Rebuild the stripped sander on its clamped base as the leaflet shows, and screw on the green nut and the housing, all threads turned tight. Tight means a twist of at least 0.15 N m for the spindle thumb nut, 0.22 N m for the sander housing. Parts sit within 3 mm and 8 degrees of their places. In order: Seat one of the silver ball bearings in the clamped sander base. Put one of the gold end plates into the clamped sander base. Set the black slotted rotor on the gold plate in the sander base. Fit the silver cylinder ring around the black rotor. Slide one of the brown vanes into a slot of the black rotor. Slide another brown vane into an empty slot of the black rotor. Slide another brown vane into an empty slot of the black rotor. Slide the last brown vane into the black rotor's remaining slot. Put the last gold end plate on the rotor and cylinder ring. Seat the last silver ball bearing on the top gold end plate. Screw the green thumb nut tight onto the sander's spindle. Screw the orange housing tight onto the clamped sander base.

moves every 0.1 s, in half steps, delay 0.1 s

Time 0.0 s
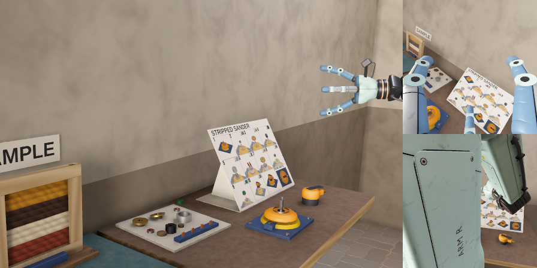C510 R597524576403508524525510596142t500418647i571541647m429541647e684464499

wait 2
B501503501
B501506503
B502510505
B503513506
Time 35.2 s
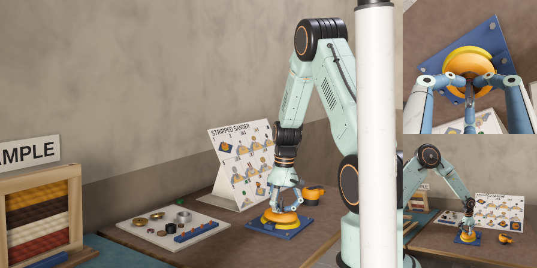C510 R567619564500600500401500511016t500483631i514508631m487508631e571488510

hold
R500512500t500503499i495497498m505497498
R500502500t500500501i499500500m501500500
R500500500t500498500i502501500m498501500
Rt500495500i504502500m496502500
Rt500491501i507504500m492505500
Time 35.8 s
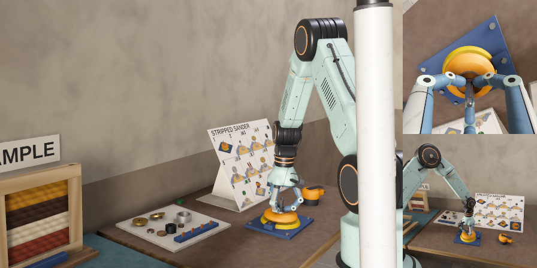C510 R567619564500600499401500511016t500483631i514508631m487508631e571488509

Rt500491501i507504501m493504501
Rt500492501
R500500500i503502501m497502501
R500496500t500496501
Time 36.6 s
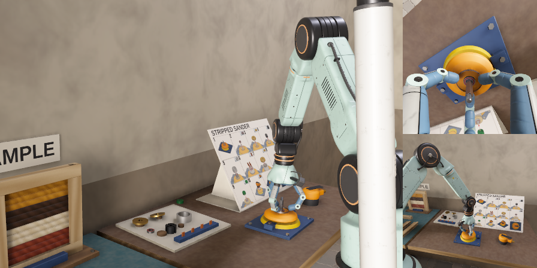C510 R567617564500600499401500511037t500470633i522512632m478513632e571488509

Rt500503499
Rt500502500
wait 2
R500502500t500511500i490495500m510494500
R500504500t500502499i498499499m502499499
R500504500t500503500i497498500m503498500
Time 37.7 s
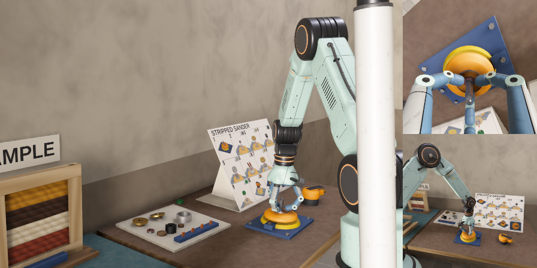C510 R567618564500600499401500511021t500481633i516509633m484509633e571488509

R500504500t500501499i498499499m502499499
Rt500504497i494497496m506497496
R500504500t500505496i492496495m507496495
Rt500504497i494497496m506497496
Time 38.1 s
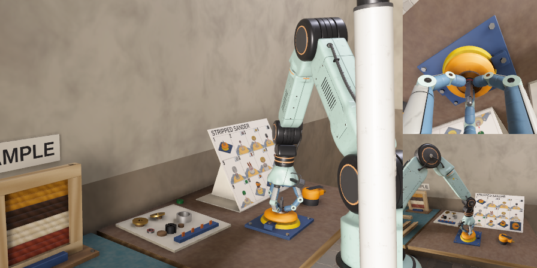C510 R567619564500600499401500511016t500483632i513508632m487508632e571488509

R500504500t500504498i494496496
Rt500505497i493496495m507496495
R500506500i492495495m508496495
Rt500506497m508495495
R500508500i491495495
hold
R500510500
hold
R500512500
hold
R500514500
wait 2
R500516500
R500518500
hold
R500518500
R500520500
hold
R500522500
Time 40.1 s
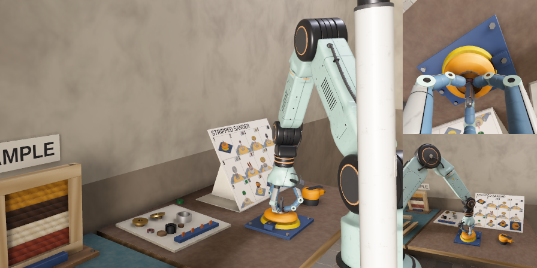C510 R567619564500600500401500511016t500483631i513508631m487508631e571488510

R500524500
hold
R500526500
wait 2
R500512500t500503499i495497498m504498498
R500502500t500500501i499500500m501500500
R500500500t500498500i502501500m498501500
Rt500495500i504502500m496502500
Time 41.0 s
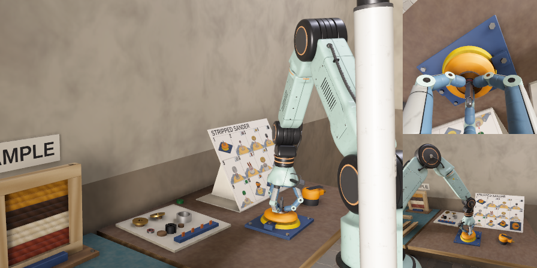C510 R567619564500600499401500511016t500483631i513508631m487507631e571488509

Rt500491501i508505500m492505500
Rt500492501i507504501m493504501
Rt500493501
R502500499t500495501m497502501
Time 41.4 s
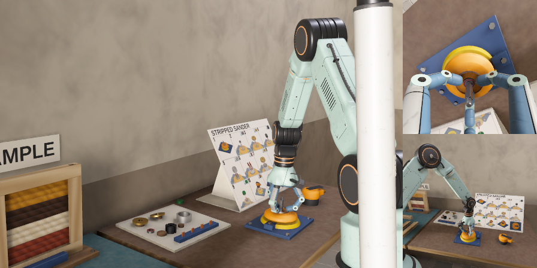C510 R567619564500600499401500511030t500476631i520511631m481511631e571488509

R502496499i502501501
R500492500
R500492500t500500501
Rt500501500
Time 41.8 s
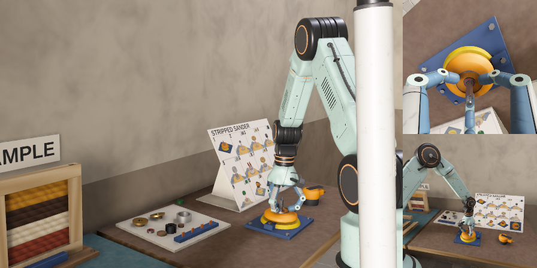C510 R567618564500600499401500511037t500471632i522513632m478513632e571488509

hold
Rt500503500
hold
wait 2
R500478500t500492502i508505503m492505503
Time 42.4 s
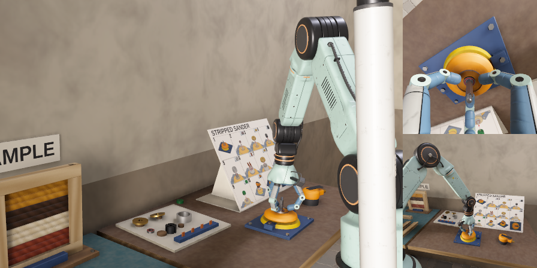C510 R567617563500600499401500511035t500474633i522513632m478513632e571487509

R497454500t500491503m492505504
R490432498500498500500m493504503
R473426496500494500500
R433454491500482500500
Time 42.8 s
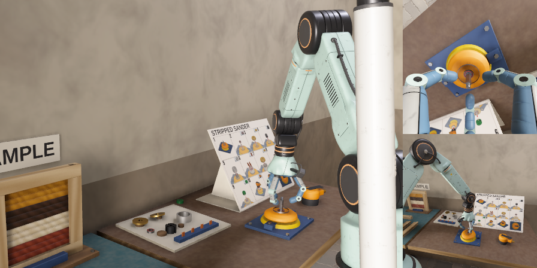C510 R566608563500600499401500511051t500466635i529517635m471517635e572483503

R395492486500468500500
R376514486500454500500
R373518486500442500500
R375516484500436500500
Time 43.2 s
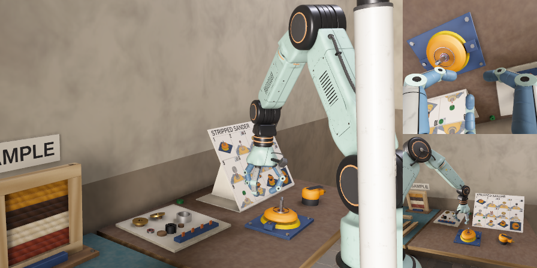C510 R546604561501600500401501488053t500465636i530518635m470517636e564483499

R374516483498432501500
R374518483500432503500
R377518483500434503500
R377516483501434502500
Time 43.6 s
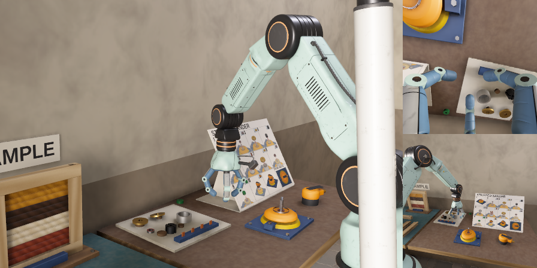C510 R518607558501600500419501441053t500465636i530518635m470517636e552489500

R378516485501434502500
R377518483500434503500
R378520485500436503500
R383522485501442502500
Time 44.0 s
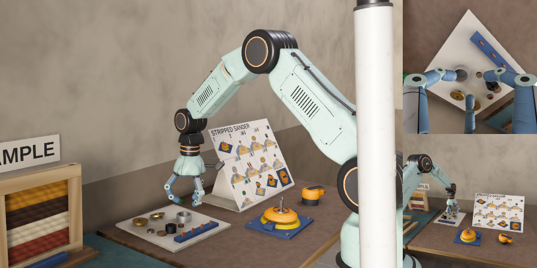C510 R491611554501600500457500410053t500465636i530518635m470517636e538498501

R392524486501450502500
R407524489501466502500
R424524490500480503500
R442520493500490503500
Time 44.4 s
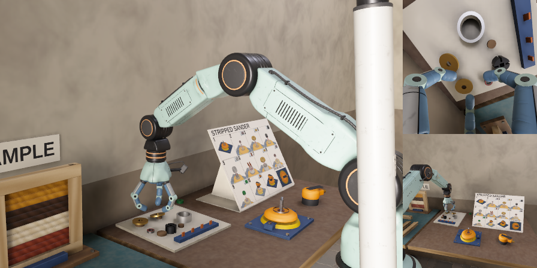C510 R468616551501600500493501400053t500465636i530518635m470517636e526512501

R461514496
R480508498
R494502499500500500500
R500500500
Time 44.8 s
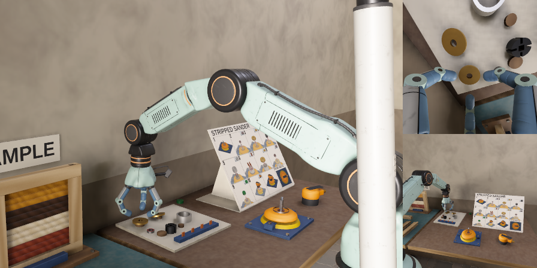C510 R458619550500600500498500400053t500465636i530518635m470517636e521520501

hold
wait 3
R501512502
R501524502
R501530502
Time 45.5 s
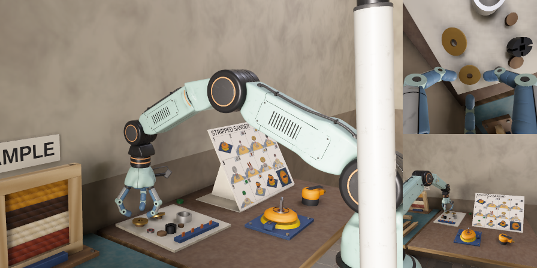C510 R459620551500600500498500400053t500465636i530518635m470517636e521521502

R500530500
R500526500
R500518500
hold
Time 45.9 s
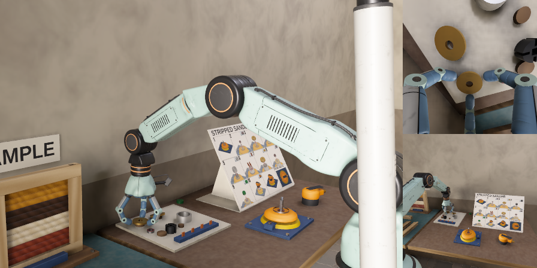C510 R459626551500600500498500400053t500465636i530518635m470517636e519524503

R500502500
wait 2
R500502500t500507497i495497497m505497497
hold
R500502500
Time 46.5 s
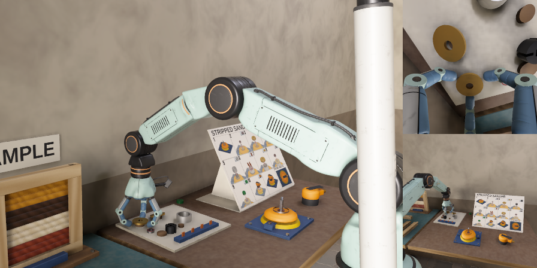C510 R459627551500600500498500400051t500467635i529517635m471517635e519524503

Rt500498500i500500499m499501500
Rt500498500i498499499m502499499
Rt500502499i495497497m506497497
Rt500505498i492495496m509495496
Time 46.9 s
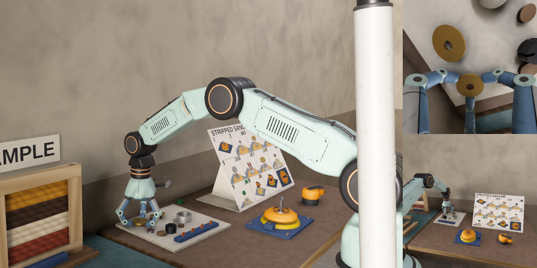C510 R459628551500600500498500400046t500469634i527516633m473516633e519525503

Rm507496496
Rt500505497i492496497m507496497
R500502500
hold
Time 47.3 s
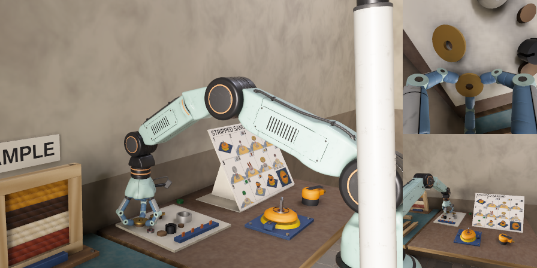C510 R459628551500600500498500400042t500470633i525514632m475514632e519525503

hold
hold
hold
R500478500
R500452500
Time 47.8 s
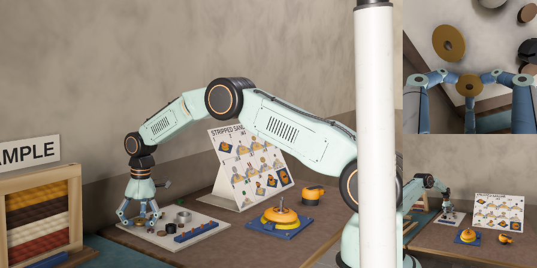C510 R459628551500600500498500400042t500470632i525514632m475514632e519525503

R508424501
R525412502500502500500
R559416508500506500500
R593434511500510500500
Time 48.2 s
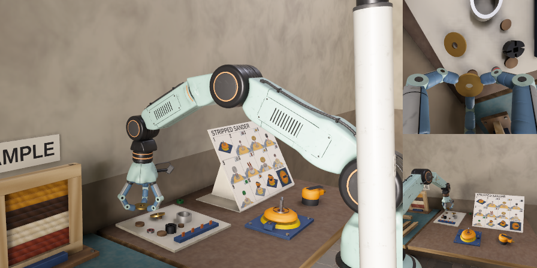C510 R461613551500600501497501400042t500470632i524514632m475514632e523515501

R615462516499512498500
R625488516499514498500
R629500517499514498500
R628500516499514498500
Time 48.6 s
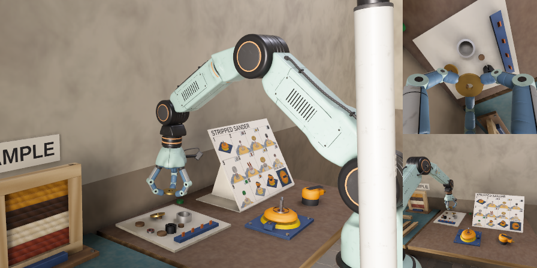C510 R484605554500600500488500401041t500470632i524514632m475514632e537498499

R628500516499514498500
R629500517500514500500
R626500517502514499500
R626500517500514497500
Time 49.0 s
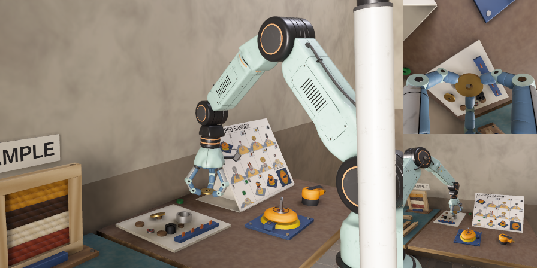C510 R513605557499600500478500402041t500470632i524514632m475514632e550488499

R626498517500514497500
R626500517499514498500
R622500515499512498500
R614500515500508497500
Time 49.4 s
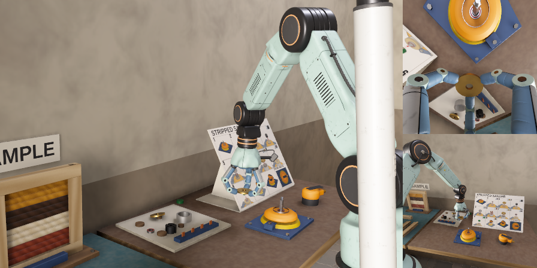C510 R540604560499600500467500406041t500470632i524514632m475514632e562483499

R597498513500506497500
R579500510
R558510507
R535516505
